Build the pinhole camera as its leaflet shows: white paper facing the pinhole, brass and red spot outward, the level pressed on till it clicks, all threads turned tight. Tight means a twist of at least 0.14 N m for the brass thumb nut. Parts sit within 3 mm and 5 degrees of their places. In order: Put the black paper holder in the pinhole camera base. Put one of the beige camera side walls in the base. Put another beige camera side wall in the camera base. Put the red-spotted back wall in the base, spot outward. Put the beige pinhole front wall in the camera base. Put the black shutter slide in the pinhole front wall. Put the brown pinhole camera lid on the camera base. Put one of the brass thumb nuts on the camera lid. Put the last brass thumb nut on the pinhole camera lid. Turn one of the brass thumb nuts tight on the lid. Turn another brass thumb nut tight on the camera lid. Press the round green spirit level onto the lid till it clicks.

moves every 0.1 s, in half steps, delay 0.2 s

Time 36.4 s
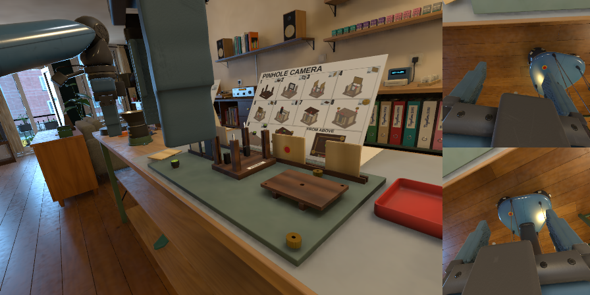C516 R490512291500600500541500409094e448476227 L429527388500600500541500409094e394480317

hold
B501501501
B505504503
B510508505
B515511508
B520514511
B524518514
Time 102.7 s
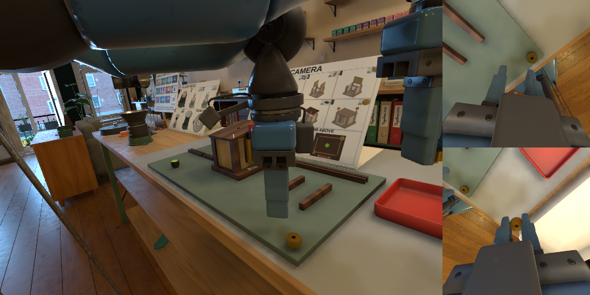C516 R552528299500600501600500503020e478488276 L517551318500600501468500405032e442477344

R499492488
hold
hold
R500500500 L500500500
L502504499
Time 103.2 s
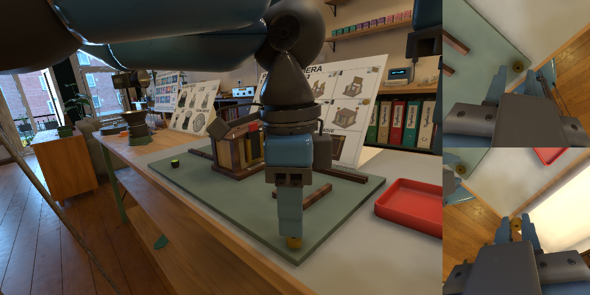C516 R552525293500600500600500508020e477488275 L519553313500600500466500406032e447473340

L500506497
hold
hold
hold
hold
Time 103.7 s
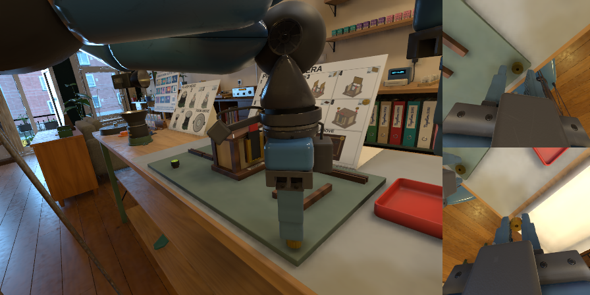C516 R552525293500600500600500508020e477488275 L520554313500600500466500406032e447473340

L500500500501500502468
hold
hold
hold
hold
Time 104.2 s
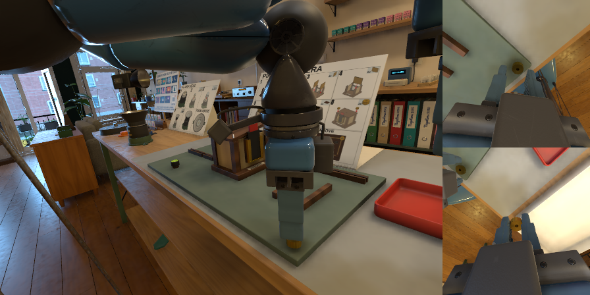C516 R552525293500600500600500508020e477488275 L520554313500600501466500406032e448472339

hold
hold
hold
L499488506
L498470517500496500500
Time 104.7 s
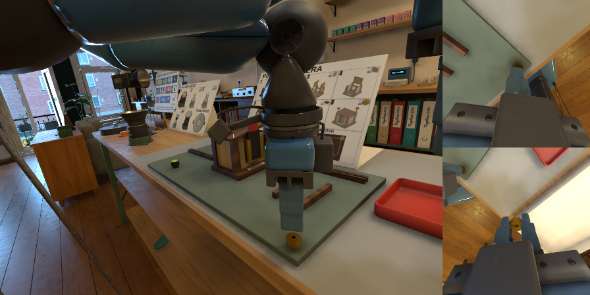C516 R552525293500600500600500508020e477488275 L519554313500600501466500406000e448472339

L498456537499490498500
L498444560500484500500
R493500511500498500500 L495436575500480500500
R484500528500492500500 L494434580500480500500
R474502548500484500500 L495432582501478502500
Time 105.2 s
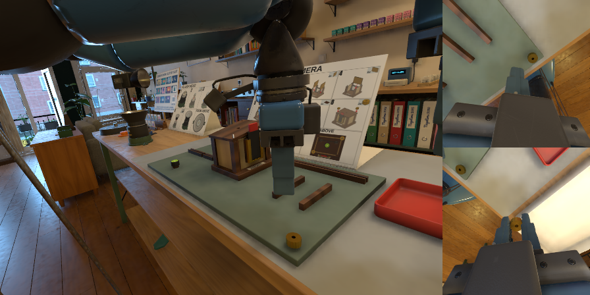C516 R552525293500600500600500509020e477488275 L519543323500600500474500403000e443476344

R463502567500478500500 L498432582501478502500
R454504578500474500500 L496432584500478500500
R451504584501472502500 L495434585500478500500
R450504586503470500500 L495442588501478502500
R450504586503470500500 L495454595501478502500
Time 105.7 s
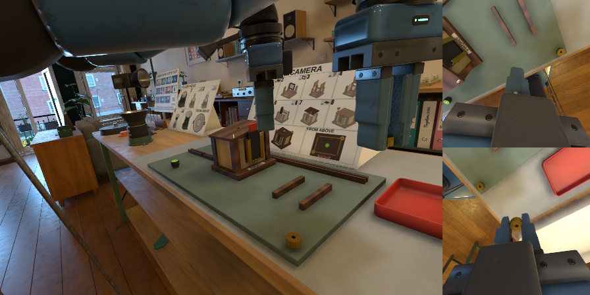C516 R542526310500600499596500527020e473489276 L518524346501600500495500400000e439479353

R450504586501472502500 L497468601501478502500
R452504588501472502500 L495486605501478502500
R452504588501472502500 L494496606500478500500
R449506588500472500500 L494498606500478500500
R450504589502470499500 L496500606500478500500
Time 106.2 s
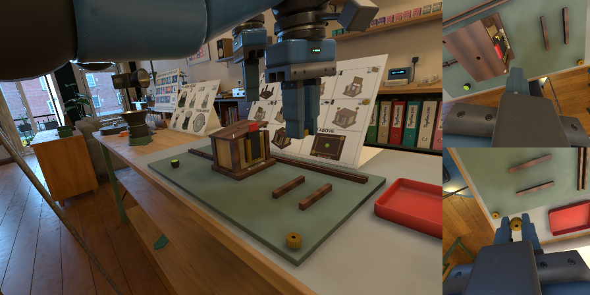C516 R528527334500600499585501553020e472488280 L516515373500600500516500401000e441479362

R450504586503470500500 L495506605503478500500
R450504586501472502500 L495518598503480500500
R452504588501472502500 L496532586502482499500
R454502584501472502500 L496538566500484500500
R456502577501474502500 L497536538500490500500
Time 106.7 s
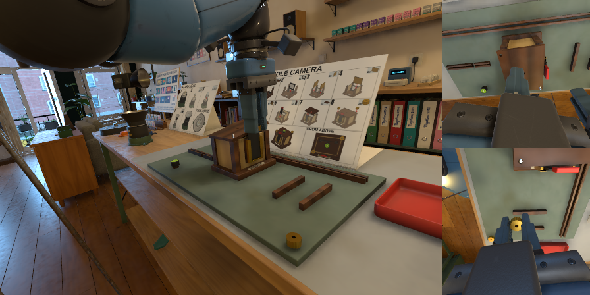C516 R514529358500600499567501574020e474487290 L515518402500600500536500407000e442476373

R465506560503480500500 L499524516502496499500
R478510537502488499500
R491510517500494500500 L499500498
R496504505
R500500500
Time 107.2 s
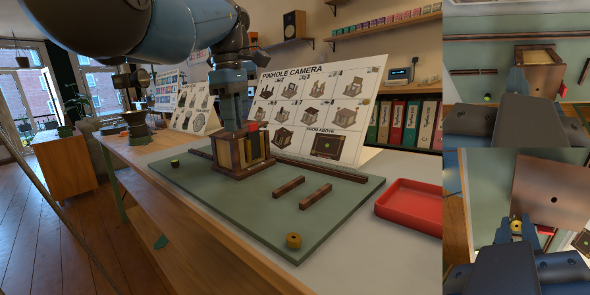C516 R505531375500600499552500586020e475483301 L515525410500600500542500409000e442475377

hold
hold
L479494512500494500500
R500498503 L454490523500490500500
R503496518500504500500 L432486533500484500500
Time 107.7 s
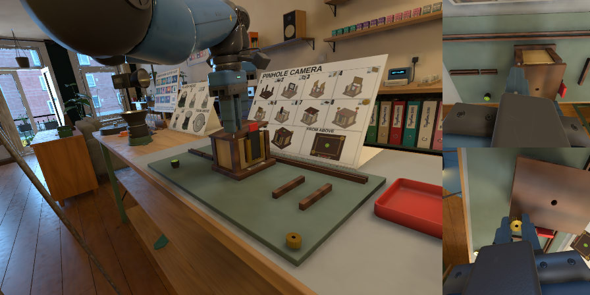C516 R505532375500600499551501586020e475483302 L514525410500600500542500409000e442475377

R509494538500510500500 L416482542500480500500
R517494558500518500500 L413482545500480500500
R522494574502522499500 L419484542498482501500
R526494586502524499500 L437488533500486503500
R527494588500526500500 L457492523501490502500
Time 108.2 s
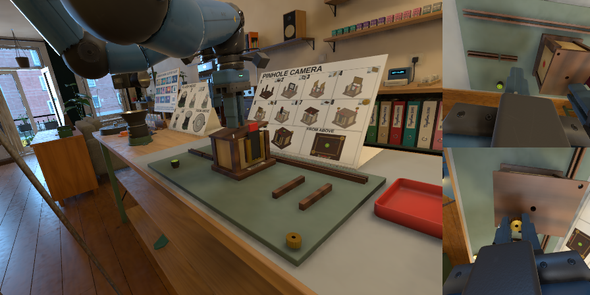C516 R508531385500600499560501580020e478480310 L494520420501600500557500418000e430481378

R527496580500524500500 L479494512
R521498570502520499500 L494498502
R514504547502514499500
R508510527502508499500
R503508510
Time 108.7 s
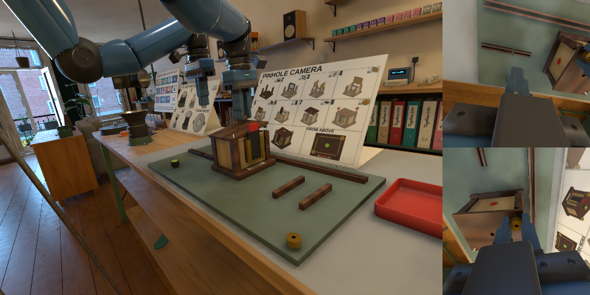C516 R514530407500600499576501566020e486463332 L486519425500600500562500421000e425483378

hold
L500500500
hold
R498504501 L500500503500498500530
R493496501500502500500 L491500512
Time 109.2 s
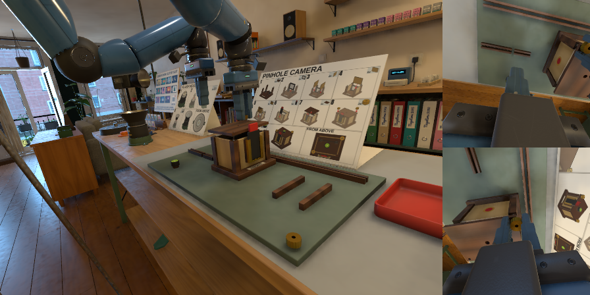C516 R515531409500600500577500564020e487458336 L486518424500600500562500421000e425483378

R487488503 L483500521
R476490506500502500500 L482500522
R469496509500504500500 L485498519
R469502509 L491498512
R473502508501502502500
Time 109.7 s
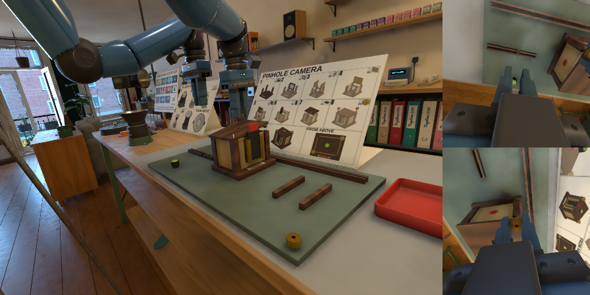C516 R511529410500600500578500562020e486459336 L482519429500600500562500422023e424483379

R485500504
hold
hold
hold
R502514499
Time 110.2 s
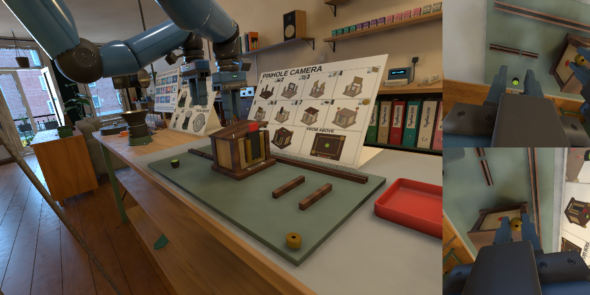C516 R507530412500600500579500561020e483459336 L482519430500600500562500422030e424483380

R502528496
R504524495
R504514495
R505506494
R505500494
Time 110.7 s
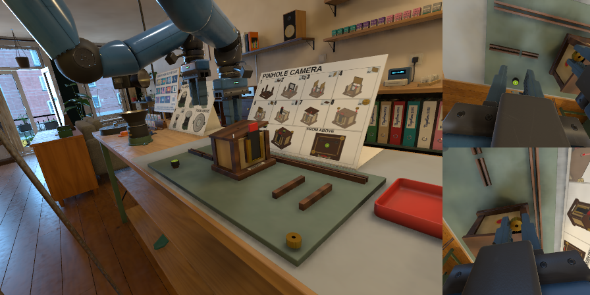C516 R507534411500600500579500561020e484459336 L482519430500600500562500422030e424483380

hold
hold
R498500501
R497500502
hold
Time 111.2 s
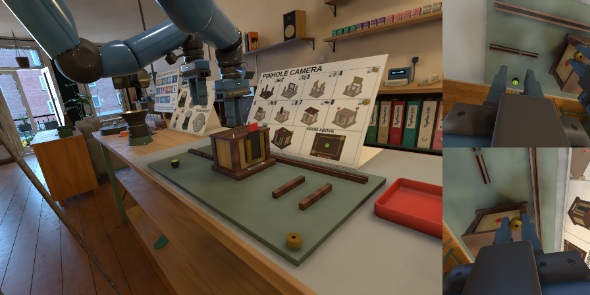C516 R508535410500600500579500561020e484460335 L482519430500600500562500422030e424483380

hold
R500498500
hold
R500496500
R502484499
R505474496499502498500
R518476491499506498500
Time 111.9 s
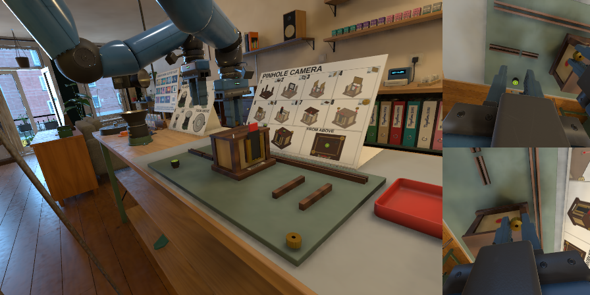C516 R508534410500600500579500561020e484459336 L482519430500600500562500422030e424483380

R531486488500508500500
R530498490
R518508494500502500500
R508508497500502500500
hold
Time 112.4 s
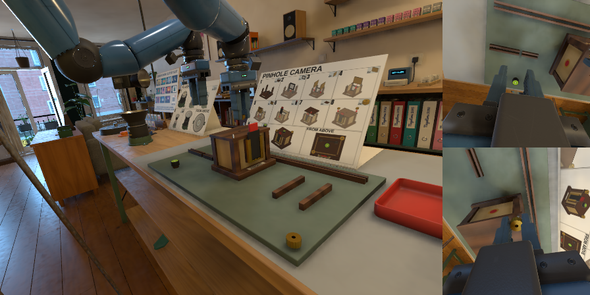C516 R514531408500600500582500557020e486460334 L482519429500600500562500422030e424483380

hold
hold
hold
R500506500
R500514500
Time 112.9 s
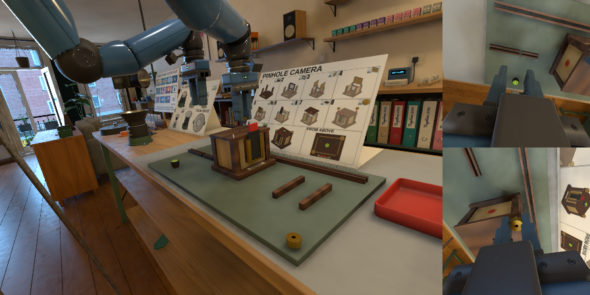C516 R514531408500600500582500557020e486460334 L482519430500600500562500422030e424483380

R500512500
R498508501
hold
R499502498
hold
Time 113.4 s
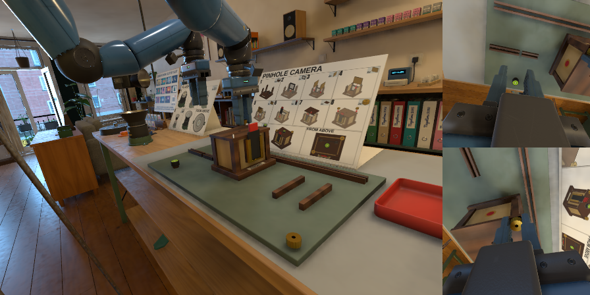C516 R514534408500600500582500557020e487459335 L482519430500600500562500422030e424483380

hold
R499502498500500500512
hold
hold
hold
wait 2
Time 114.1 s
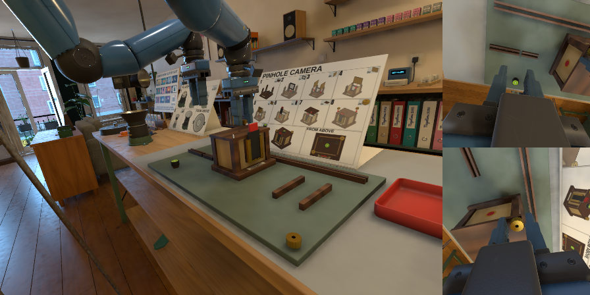C516 R514534408500600500582500557032e487460334 L482519430500600500562500422030e424483380

R500488500
R499468496
R502458473500502500500 L509502493500502500500
R503460439498506501500 L527506482500506500500
R504470414498508501500 L546512467500510500500
R507484401500508500500 L564518455500514500500
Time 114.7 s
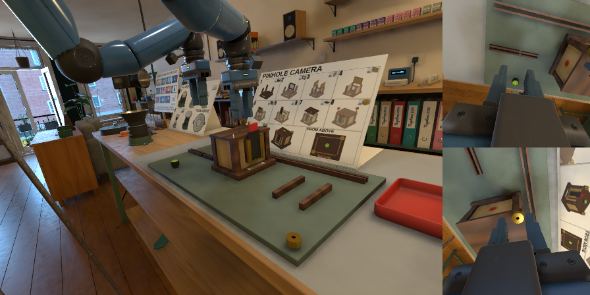C516 R514529406500600500583500556032e486463331 L483519429500600500562500421030e424483380

R508494395500508500500 L576520448500516500500
R508498395498508501500 L581520445500516500500
R506502397497508500500 L578522447499516498500
R504502398497508500500 L573522454499516498500
R504508398498508501500 L559520462499514498500
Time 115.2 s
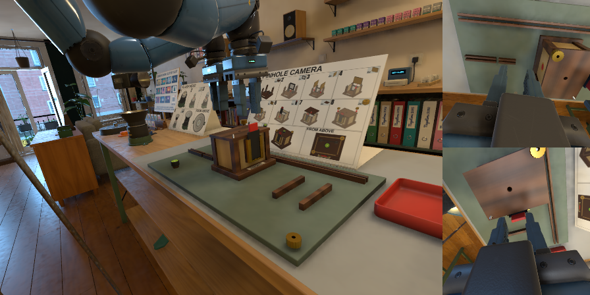C516 R516524380500600501587500550032e481479309 L501524417499600500551501414030e433480378

R504516398498508501500 L538518473
R505530402500508500500 L517514487502504499500
R505542408499508498500
R503550412497508500500 L500500500
R504554416498508501500
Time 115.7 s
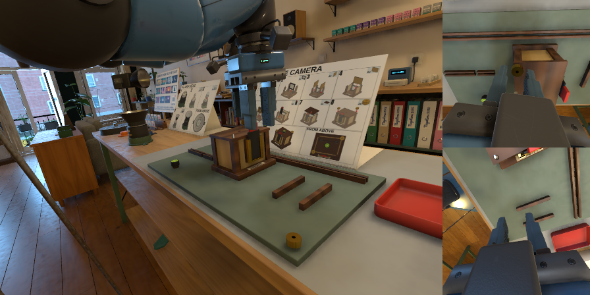C516 R517528352500600501590500543032e474487287 L514529408499600500542500409030e441476376

R505558415500508500500
R505556415499508498500
R503554419499508498500
R504550424500508500500
R502542438500506500500
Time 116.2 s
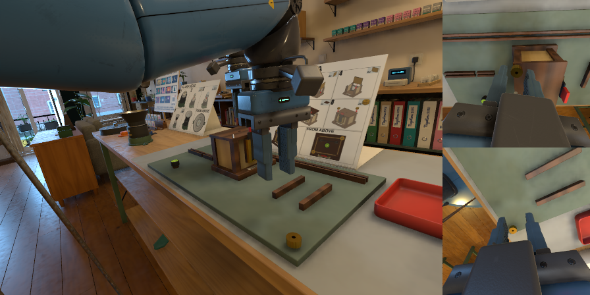C516 R519543328500600500593500536032e463489271 L514530408500600500542500409030e441476376

R501530456499504498500
R500516474
R500506490
hold
hold
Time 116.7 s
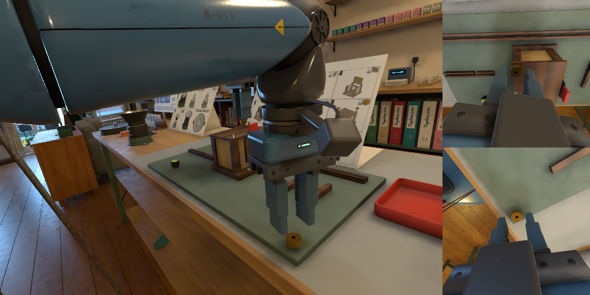C516 R519553313500600500595500531032e455489266 L514529408500600500542500409030e441476376

R503516500
R504530499
R502532499
R500526500 L500500500
R500514500
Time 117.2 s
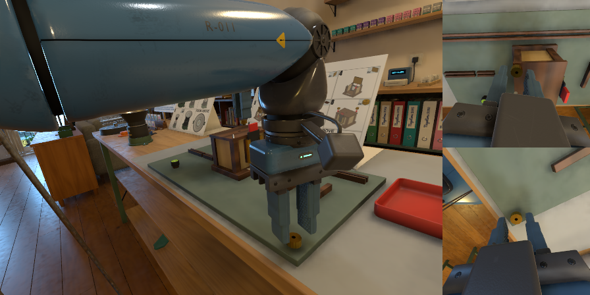C516 R520557313500600500595500532032e456489266 L514529408500600500542500409030e441476376

hold
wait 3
R500500500500500500468
hold
hold
hold
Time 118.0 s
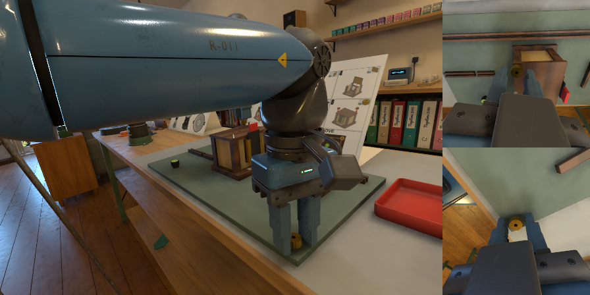C516 R520560313500600500595500531032e456489267 L514530408500600500542500409030e441476376

hold
hold
R498490504500498500500
R495472514500494500500
R492452532500486500500
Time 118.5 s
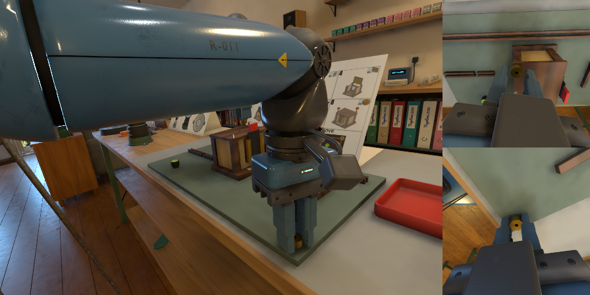C516 R520560313500600500595500532020e456489267 L514530408500600500542500409030e441476376

R488440553500476500500
R485432565500470500500
R484428571501466502500
R481430573500466503500
R482432577500466503500
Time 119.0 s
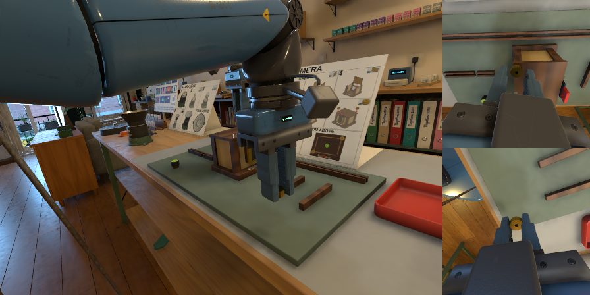C516 R517545325501600500587499550020e459489268 L514530408500600500542500409030e441476376

R479444584501464502500
R477462591500464500500
R476478597500464500500
R476490600501466502500
R476498597501468502500
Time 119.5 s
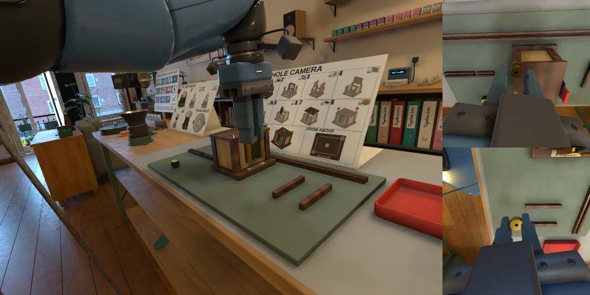C516 R511530349501600499565500576020e469489281 L514530408500600500542501409030e441476376

R477500591501470502500
R481502573503476500500
R488508547502484499500
R494510522502492499500
R498504507
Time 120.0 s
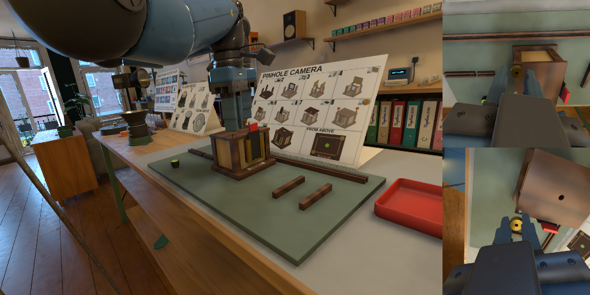C516 R505530372500600499541501591020e475484299 L514530408500600500542500409030e441476376

hold
hold
hold
R500502500 L500510500
R499504498 L502518499
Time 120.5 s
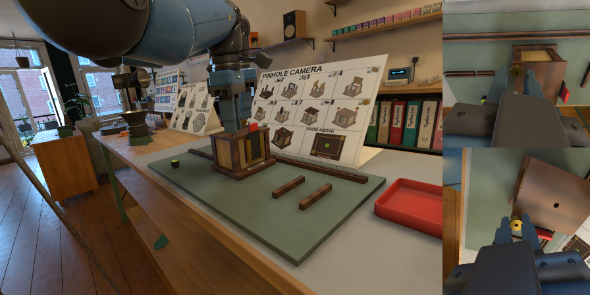C516 R505531374500600500539500592020e475484301 L514530408500600500542500409030e441476376

R499506498 L500518497
R499506498 L500514500
R500506497 L499510498
R499508498
R500506500
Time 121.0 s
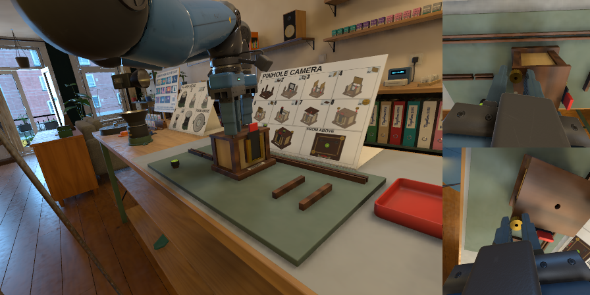C516 R504533374500600500540500592020e475484301 L514534408500600500542500409030e441476376

R500506500
hold
hold
L501500502
hold
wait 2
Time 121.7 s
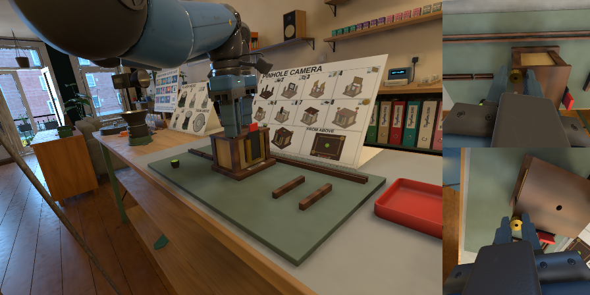C516 R504534374500600500540500592020e475484300 L514534408500600500542500409030e441476376

L500500500500500500470
hold
hold
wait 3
R500504500500524500500 L501500502498526501500
R500504500500568500500 L501500502498570501500
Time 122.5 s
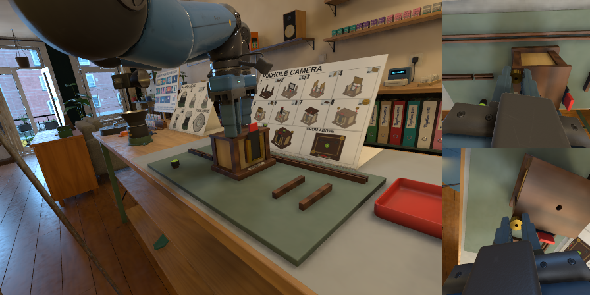C516 R504534374500600500540500592020e475484300 L514534408500600500542500409020e441476376

R500504500500598500500 L501500502499598498500
R500504500500608500500 L501500502499606498500
R501504502500610500500 L500500500500608500500
R501504502500610500500 L500500500500608500500
R501504502500610500500 L500500500498608501500
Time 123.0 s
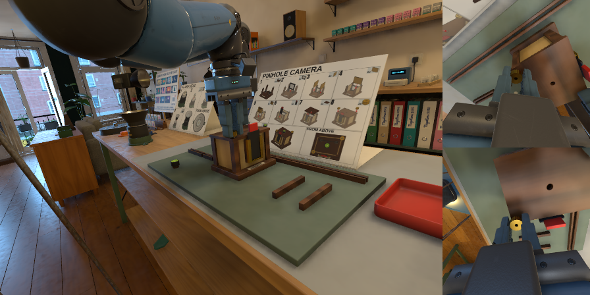C516 R504534374500600500587500549020e475484300 L514534408500600500477500403020e441476376

R501504502500610500500 L500500500498608501500
R503504500500610500500 L500500500499610498500
R503504500500610500500 L500500500499610498500
R503504500499610498500 L500500500498608501500
R503504500499610498500 L500500500500608500500
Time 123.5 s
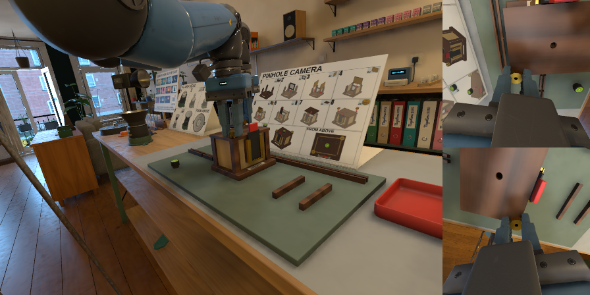C516 R504534374500600500586500449020e475484300 L514534408500600500404500471020e441476376

R503504500499610498500 L500500500500608500500
R503504500499610498500 L500500500500608500500
R503504500499584498500 L500500500500584500500
R504504499502540499500 L500500500500538500500
L500500500500510500500
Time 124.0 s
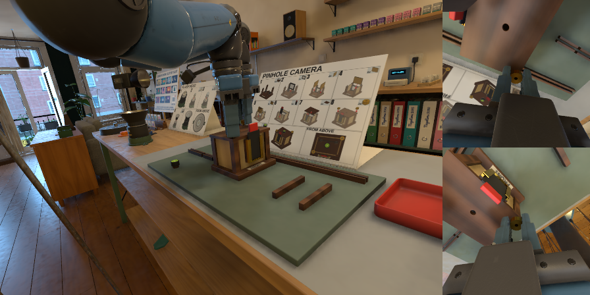C516 R504534374499600500499500400020e475484301 L514534408500600500427500569020e441476376

R504504499499502498500
hold
hold
R504504499500500500510 L500500500498498501510
R504504499500500500509 L500500500498498501509
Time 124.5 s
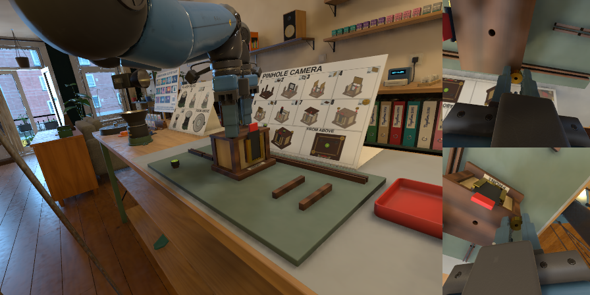C516 R504534374500600500482500402020e475484300 L514534408500600500440500580020e441476376

L500500500500500500500
hold
hold
hold
R497498500500476500500 L500498500500474500500
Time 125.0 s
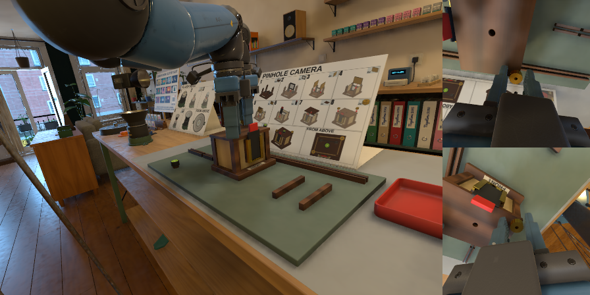C516 R505535374499600500482500402029e475484300 L514534408500600500440500580029e441476376

R497498500500432500500 L500498500500430500500
R500500500500402500500 L500500500500402500500
R500500500500392500500 L500500500501394502500
R500498500500392500500 L500500500501392502500
R500498500500392500500 L500498500500392500500
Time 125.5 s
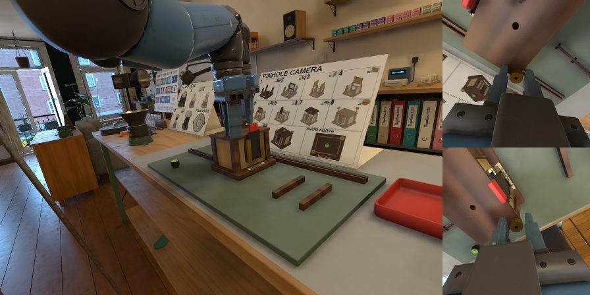C516 R504535374500600499536500407029e475484301 L514534408500600500407500536029e441476376

R500500500500392500500 L499498498500392500500
R500500500500390500500 L499500498500390500500
R499500498501390502500 L500500500500390500500
R500500500501392502500 L500500500501392502500
R500498500500394500500 L500498500501392502500
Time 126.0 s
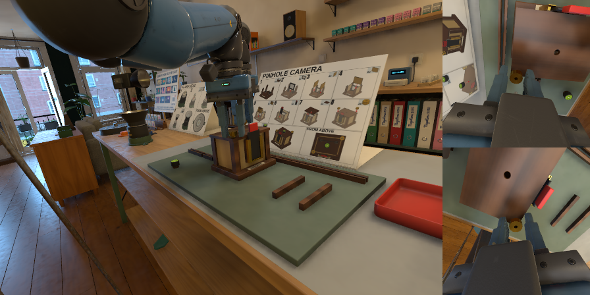C516 R504534374500600500599500485029e475484300 L514534408500600500422500437029e441476376

R500498500500392500500 L500498500500392500500
R500500500500392500500 L500500500500392500500
R500500500500392500500 L500500500500392500500
R500498500500416500500 L500498500500418500500
R500498500500460500500 L499500498500462500500
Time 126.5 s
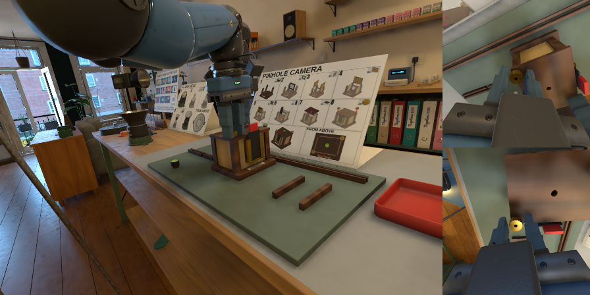C516 R505534374500600500563500578029e475484300 L515534408500600500515500401029e441476376

L500500500500490500500
hold
hold
R499500498500500500471 L499500498500502500471
hold
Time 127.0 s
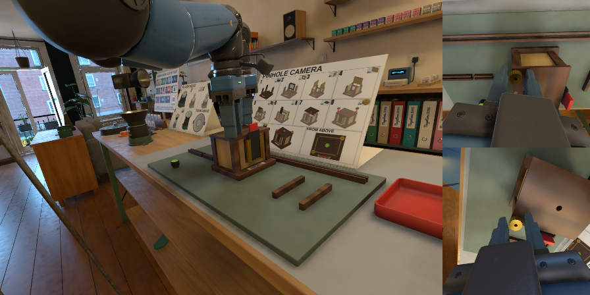C516 R505534374500600500539500592029e475484301 L515534408500600500542500409029e441476376

hold
L500498500
hold
hold
hold
